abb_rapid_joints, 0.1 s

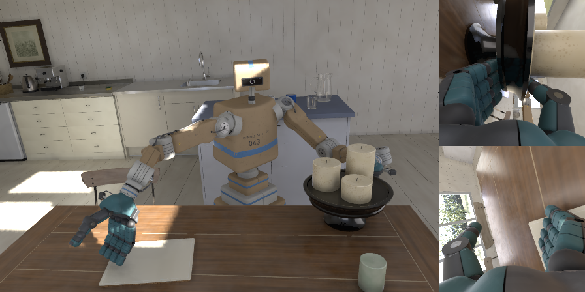R joints 17 90 51 -132 59 45, 430 -1006 117, 19 -75 -63, -24 59 -77, 140, tips 0 -84 180, 43 81 184, 14 81 184, -14 81 184, -43 81 184. L joints 61 12 56 98 -79 108, 709 -69 117, 3 -100 -6, 2 -6 100, 46, tips 0 35 178, 43 -36 184, 14 -36 184, -14 -36 184, -43 -36 184. Torso joints 275. Camera 1375 -1186 736, -76 55 -34, 61 79 -7
T_ROB_R: MoveAbsJ [16.9,90.1,50.6,-131.5,59.1,44.7], vmax, fine, tool0;
T_ROB_R: g_MoveTo 139.7;
T_ROB_R: Set_thumb [0.0,-84.1,180.3];
T_ROB_R: Set_index [42.7,81.4,183.7];
T_ROB_R: Set_middle [14.2,81.4,183.7];
T_ROB_R: Set_ring [-14.2,81.4,183.7];
T_ROB_R: Set_little [-42.7,81.4,183.7];
T_ROB_L: MoveAbsJ [61.3,12.3,55.5,97.6,-78.8,108.3], vmax, fine, tool0;
T_ROB_L: g_MoveTo 45.6;
T_ROB_L: Set_thumb [0.0,35.1,178.0];
T_ROB_L: Set_index [42.7,-36.4,183.7];
T_ROB_L: Set_middle [14.2,-36.4,183.7];
T_ROB_L: Set_ring [-14.2,-36.4,183.7];
T_ROB_L: Set_little [-42.7,-36.3,183.7];
Set_torso [275.0];

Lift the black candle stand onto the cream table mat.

T_ROB_R: MoveAbsJ [12.7,90.9,48.8,-134.1,55.2,50.0], vmax, fine, tool0;
T_ROB_R: Set_thumb [0.0,-84.1,180.8];
T_ROB_R: Set_index [42.7,81.2,183.7];
T_ROB_R: Set_middle [14.2,81.2,183.7];
T_ROB_R: Set_ring [-14.2,81.2,183.7];
T_ROB_R: Set_little [-42.7,81.2,183.7];
T_ROB_L: MoveAbsJ [61.2,12.2,55.3,98.1,-78.7,107.8], vmax, fine, tool0;
T_ROB_L: g_MoveTo 30.6;
T_ROB_L: Set_thumb [0.0,13.3,170.9];
T_ROB_L: Set_index [42.7,-24.3,180.6];
T_ROB_L: Set_middle [14.2,-24.3,180.6];
T_ROB_L: Set_ring [-14.2,-24.3,180.6];
T_ROB_L: Set_little [-42.7,-22.6,180.5];
